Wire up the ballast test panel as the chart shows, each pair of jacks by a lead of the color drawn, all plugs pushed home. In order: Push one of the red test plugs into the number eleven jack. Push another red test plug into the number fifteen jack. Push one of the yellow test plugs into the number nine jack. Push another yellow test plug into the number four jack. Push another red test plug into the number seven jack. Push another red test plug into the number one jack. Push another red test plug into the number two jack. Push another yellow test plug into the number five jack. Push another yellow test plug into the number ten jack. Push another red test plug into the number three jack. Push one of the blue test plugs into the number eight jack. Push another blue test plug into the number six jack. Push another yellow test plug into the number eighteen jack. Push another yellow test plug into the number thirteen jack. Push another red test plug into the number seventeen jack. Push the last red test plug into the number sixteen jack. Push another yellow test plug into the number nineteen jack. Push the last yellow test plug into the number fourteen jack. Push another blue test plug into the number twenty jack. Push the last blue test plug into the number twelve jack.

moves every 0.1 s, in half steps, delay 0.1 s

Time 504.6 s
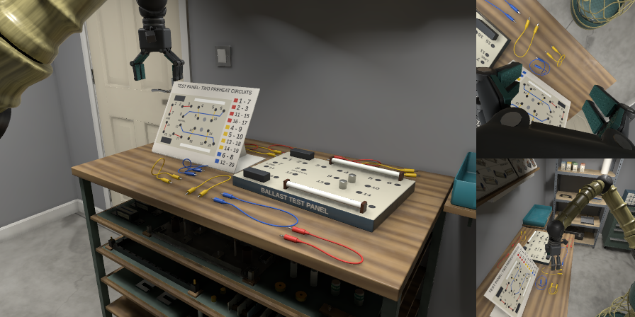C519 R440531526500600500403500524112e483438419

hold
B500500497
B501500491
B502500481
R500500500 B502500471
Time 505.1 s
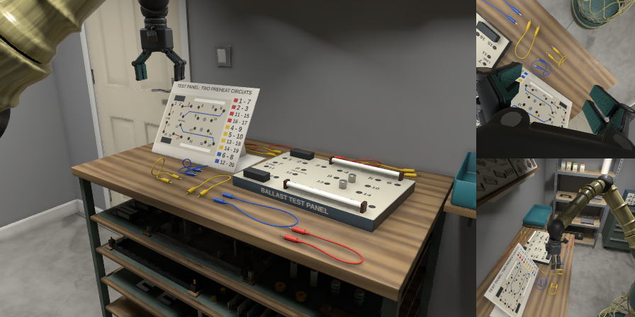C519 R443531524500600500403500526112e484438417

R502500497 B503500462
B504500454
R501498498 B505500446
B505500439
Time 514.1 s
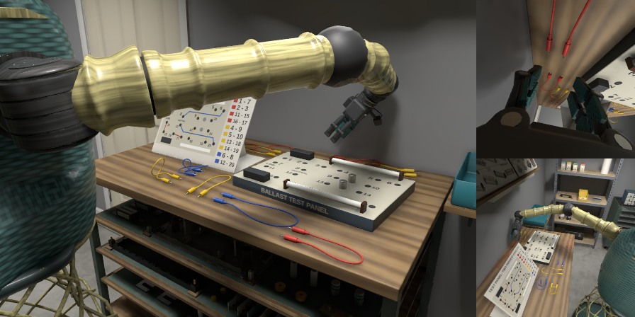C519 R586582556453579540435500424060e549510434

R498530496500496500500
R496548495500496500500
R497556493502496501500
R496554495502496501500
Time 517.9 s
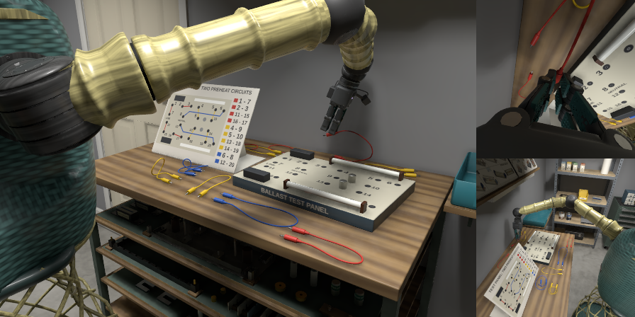C519 R576573548475596514454501411011e546490433

R446426448479476452500e455372478
R435450436480476451500e449376471
R426472427481476449500e443382474
R415492432484476451500
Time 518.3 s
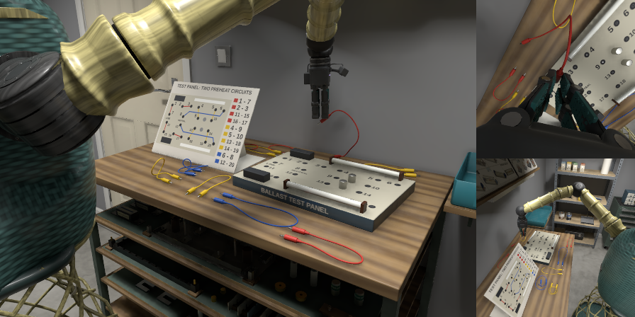C519 R564560535511599498472501404011e537462427

R406506443487476451500
R398518462488476449500e407410547
R394530478490476450500e397430576
R400548489495478453500e396454599
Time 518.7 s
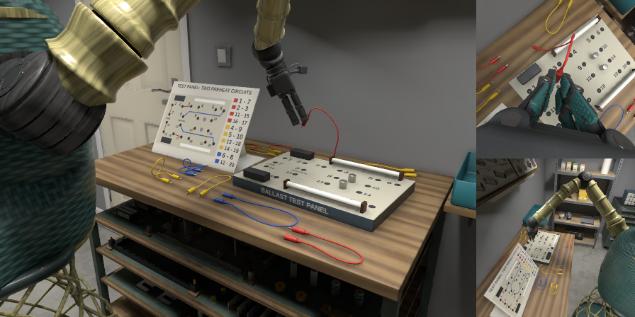C519 R543562525548588496490501400011e520440429

R406564493498480460500e404482609
R412572495499488476500e431508601
R424572495499496490500e460526579
R449564498e483532558
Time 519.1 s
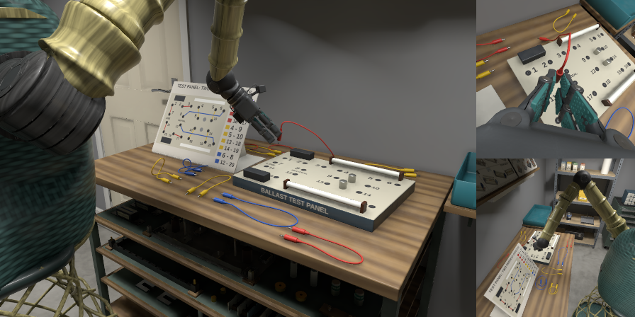C519 R524575523568573501502500400011e500435451

R469558499e498534544
R484544499e502526530
R491530499e502518518
Re501508506
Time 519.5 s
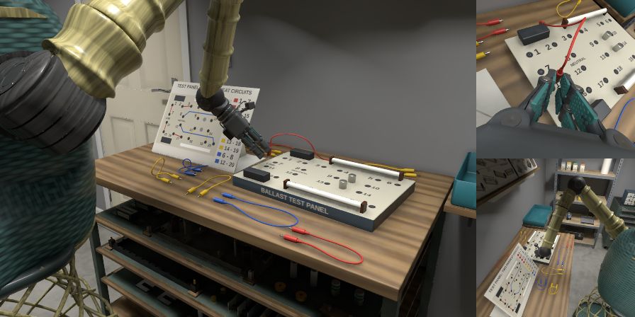C519 R518587523568573501502500400011e498441461

R498502499
R500500500
hold
hold
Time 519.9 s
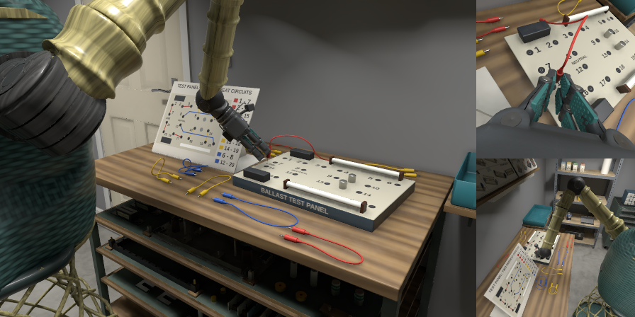C519 R517588523568573501502500400011e498442462

hold
R498502499
R497506501
R497510501
R497510501501500503500
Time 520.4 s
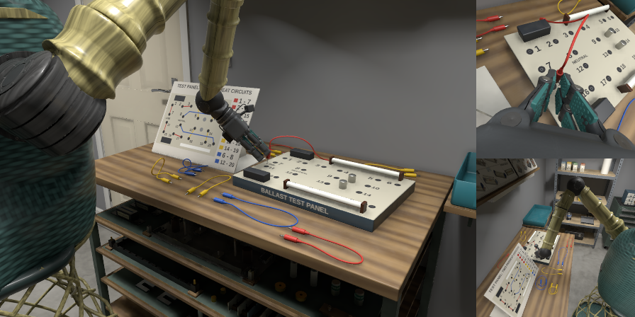C519 R517589523568573501502500400011e498443463

R497510501
R498510499
R500510500
R500508500
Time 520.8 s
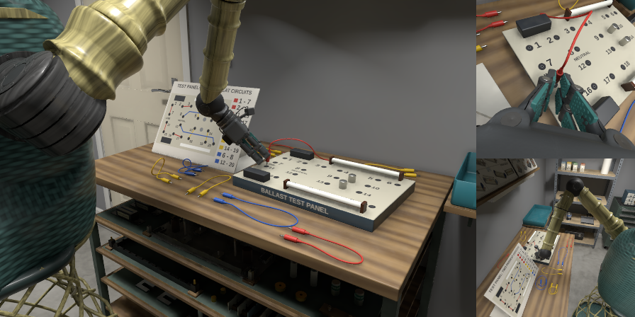C519 R517591523567574501502500400011e499444464

R500506500
R500506500
R500506500
hold
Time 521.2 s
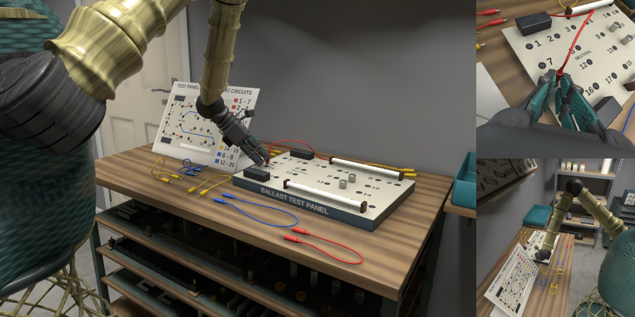C519 R517592523567574502502500400011e499445465

R497502501498500506500e518504488
R496500499500500519500
R493498500499500531500
R491498499500498536500
